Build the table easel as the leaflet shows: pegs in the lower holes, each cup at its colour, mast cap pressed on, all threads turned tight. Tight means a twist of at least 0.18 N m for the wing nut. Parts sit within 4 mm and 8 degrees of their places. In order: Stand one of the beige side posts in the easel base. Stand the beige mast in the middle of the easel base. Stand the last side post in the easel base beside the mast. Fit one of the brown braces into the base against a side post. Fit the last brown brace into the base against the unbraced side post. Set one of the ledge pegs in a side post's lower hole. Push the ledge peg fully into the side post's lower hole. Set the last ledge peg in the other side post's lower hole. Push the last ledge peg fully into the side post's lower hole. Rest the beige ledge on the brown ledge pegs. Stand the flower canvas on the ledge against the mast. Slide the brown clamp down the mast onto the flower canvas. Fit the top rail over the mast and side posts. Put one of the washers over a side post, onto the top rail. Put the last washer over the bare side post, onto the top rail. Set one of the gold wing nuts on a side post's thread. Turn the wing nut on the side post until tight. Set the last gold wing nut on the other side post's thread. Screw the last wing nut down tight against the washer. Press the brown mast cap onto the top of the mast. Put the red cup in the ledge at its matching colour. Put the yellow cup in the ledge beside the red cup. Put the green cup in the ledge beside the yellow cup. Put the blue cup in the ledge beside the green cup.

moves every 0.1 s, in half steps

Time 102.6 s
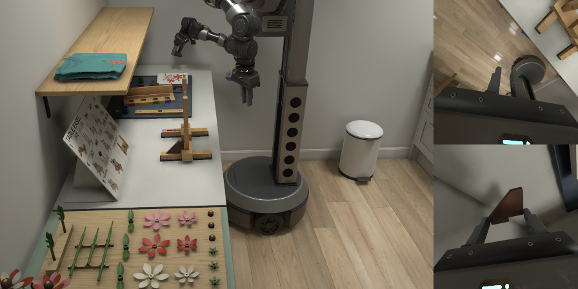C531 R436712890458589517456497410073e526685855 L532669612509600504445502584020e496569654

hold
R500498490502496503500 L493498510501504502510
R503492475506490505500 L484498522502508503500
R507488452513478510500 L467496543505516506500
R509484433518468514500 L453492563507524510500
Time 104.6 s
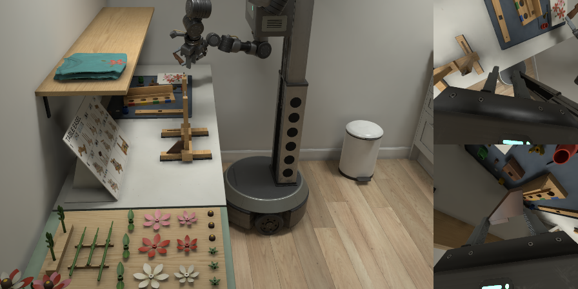C531 R448690800413541473549572451073e565689844 L472660695491591541551469580030e478554710

R520476387527452522500e472504509 L437488586511532514500e502494539
R520476384527452522500e462504506 L451492565508524511500
R521476386527454522500 L469494541505516506500
R523478387527454522500 L487496520
R524478386527452522500 L496500505501502502500
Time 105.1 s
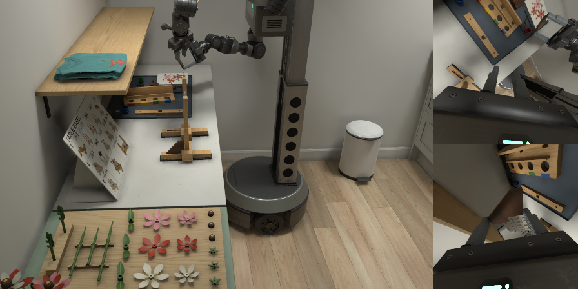C531 R454684770423534446545589492073e555690844 L461657710493587548568469566030e479553717

R523478387527452519500
R524478389527452519500
R524478389529452521500 L500500500
R524480389527452522500
R523480392527454522500e408474455
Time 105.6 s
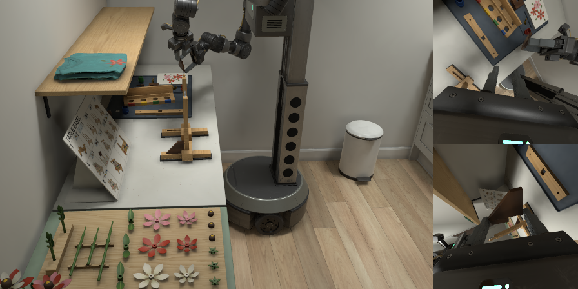C531 R460679743441537428524593528073e533688840 L461658710493587548568469566030e478553717

R525480393529454521500e408468442
R525480393527454519500e408458432
R521482401526458518500e415454431
R516486428518468514500
R509490456512480509500
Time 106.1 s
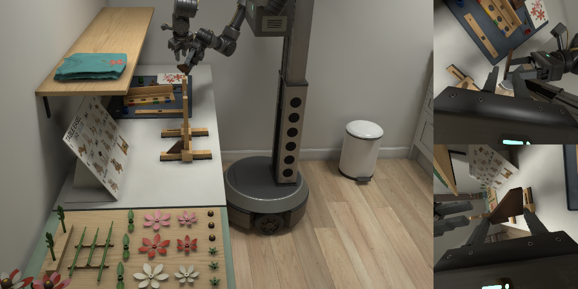C531 R466674716464546419491585552073e512678824 L461658710493587548568469566030e478553717

R504494479505490504500
hold
hold
hold
hold
hold
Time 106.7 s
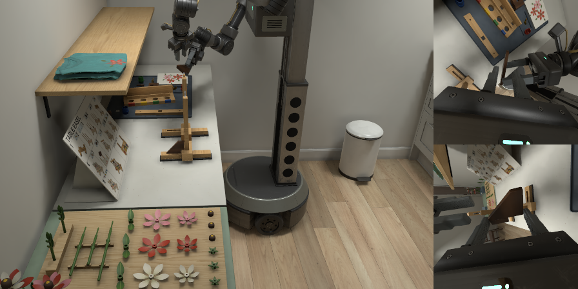C531 R466673712469548418485583554073e509676822 L461658710493587548568469566030e478553717

hold
R499498498
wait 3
L501502502
L501506504
L499514508
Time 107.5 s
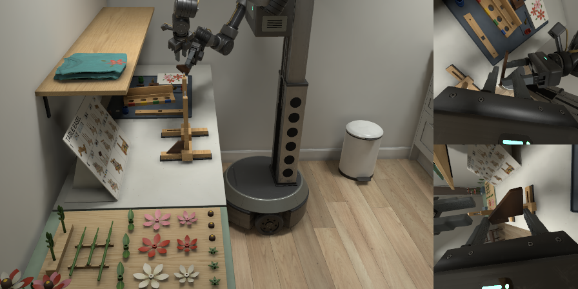C531 R466673712469548418485583554073e509676821 L461658710493587548568469566030e478554717

L497522512
L496530515502500499500
L496534518
L497536520
L497534520
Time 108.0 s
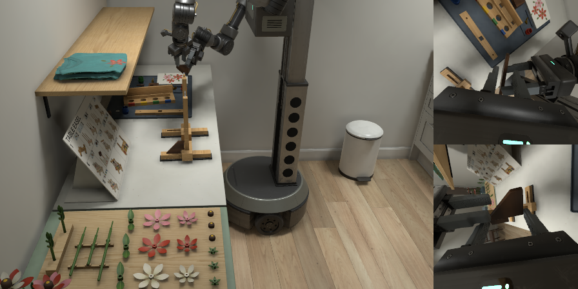C531 R466673712469548418485583554073e509676821 L460666714493587549568468566030e476560719

L499534518
L498530517501498502500
L498522511
L498514507
hold
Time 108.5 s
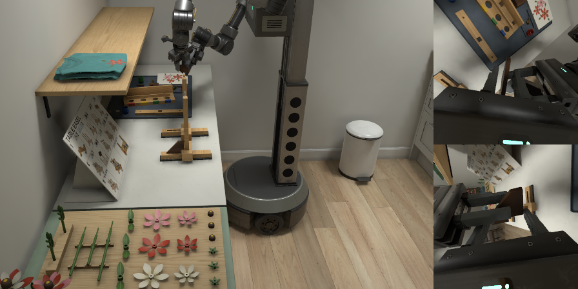C531 R466673712469548418485583554073e509676821 L459673718493586550567468566030e474566720

L501502502500500500470
hold
hold
hold
hold
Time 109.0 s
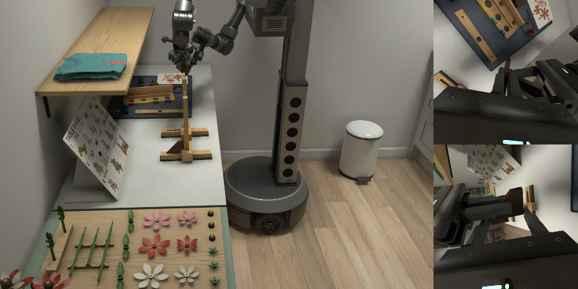C531 R466673712469548418485583554073e509676821 L460673718493586550567468566008e474566721

hold
hold
hold
R501500502500500500516
hold
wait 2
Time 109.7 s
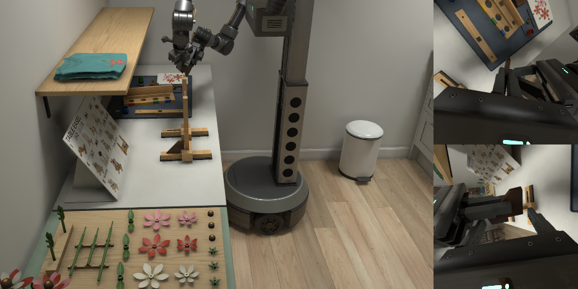C531 R466673712469548418485583555089e509676821 L460673718493586550567468566007e474566721

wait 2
R501498502
R503494508
R510488520
R517482535501500502500
R529478548
